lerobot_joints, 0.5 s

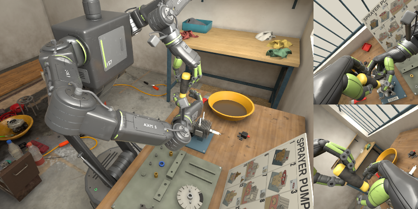R joints 93 40 -123 87 22 55 147, 428 -36 1052, -69 72 -3, 72 69 -9, 48, tips 15 15 124, 24 79 126, 7 78 125, -10 41 64, -22 40 58. L joints 122 8 -101 103 87 -85 96, 429 -41 1115, -8 7 -99, -99 -7 7, 22, tips 15 -29 124, 22 -65 125, 4 -67 126, -13 -61 121, -28 -62 109. Torso joints 446. Base. Camera 627 -635 1476, -37 71 -60, 89 45 -2
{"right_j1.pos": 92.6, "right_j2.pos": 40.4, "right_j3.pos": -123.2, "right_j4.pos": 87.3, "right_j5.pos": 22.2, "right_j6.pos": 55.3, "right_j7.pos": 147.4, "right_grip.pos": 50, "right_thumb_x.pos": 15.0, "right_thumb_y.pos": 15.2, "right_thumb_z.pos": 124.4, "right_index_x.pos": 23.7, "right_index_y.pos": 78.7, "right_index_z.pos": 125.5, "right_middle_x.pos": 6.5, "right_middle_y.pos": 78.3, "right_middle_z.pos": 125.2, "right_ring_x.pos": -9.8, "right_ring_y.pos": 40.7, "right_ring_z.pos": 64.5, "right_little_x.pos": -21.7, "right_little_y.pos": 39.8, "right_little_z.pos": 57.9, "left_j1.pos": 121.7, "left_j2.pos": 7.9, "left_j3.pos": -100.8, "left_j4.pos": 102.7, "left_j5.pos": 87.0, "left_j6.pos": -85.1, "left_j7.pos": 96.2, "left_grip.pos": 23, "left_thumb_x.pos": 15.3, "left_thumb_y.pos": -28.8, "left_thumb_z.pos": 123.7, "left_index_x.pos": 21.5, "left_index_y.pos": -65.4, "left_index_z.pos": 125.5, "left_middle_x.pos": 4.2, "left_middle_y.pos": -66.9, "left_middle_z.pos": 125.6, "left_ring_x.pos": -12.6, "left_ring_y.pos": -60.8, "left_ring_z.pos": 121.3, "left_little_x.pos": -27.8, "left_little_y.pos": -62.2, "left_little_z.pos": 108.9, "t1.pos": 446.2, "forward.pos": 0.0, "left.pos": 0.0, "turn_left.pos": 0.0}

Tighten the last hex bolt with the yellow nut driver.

{"right_j1.pos": 92.5, "right_j2.pos": 40.1, "right_j3.pos": -123.5, "right_j4.pos": 82.5, "right_j5.pos": 21.5, "right_j6.pos": 59.6, "right_j7.pos": 148.9, "right_grip.pos": 50, "right_thumb_x.pos": 14.7, "right_thumb_y.pos": 14.7, "right_thumb_z.pos": 124.4, "right_index_x.pos": 23.5, "right_index_y.pos": 79.0, "right_index_z.pos": 125.5, "right_middle_x.pos": 6.5, "right_middle_y.pos": 79.2, "right_middle_z.pos": 125.1, "right_ring_x.pos": -9.8, "right_ring_y.pos": 40.7, "right_ring_z.pos": 65.3, "right_little_x.pos": -20.7, "right_little_y.pos": 38.7, "right_little_z.pos": 59.8, "left_j1.pos": 121.7, "left_j2.pos": 7.9, "left_j3.pos": -100.8, "left_j4.pos": 102.6, "left_j5.pos": 87.1, "left_j6.pos": -85.1, "left_j7.pos": 96.1, "left_grip.pos": 8, "left_thumb_x.pos": 16.2, "left_thumb_y.pos": -45.0, "left_thumb_z.pos": 118.5, "left_index_x.pos": 20.5, "left_index_y.pos": -54.2, "left_index_z.pos": 122.3, "left_middle_x.pos": 4.7, "left_middle_y.pos": -59.6, "left_middle_z.pos": 123.2, "left_ring_x.pos": -12.6, "left_ring_y.pos": -61.6, "left_ring_z.pos": 121.3, "left_little_x.pos": -27.7, "left_little_y.pos": -62.2, "left_little_z.pos": 108.9, "t1.pos": 446.2, "forward.pos": 0.0, "left.pos": 0.0, "turn_left.pos": 0.0}
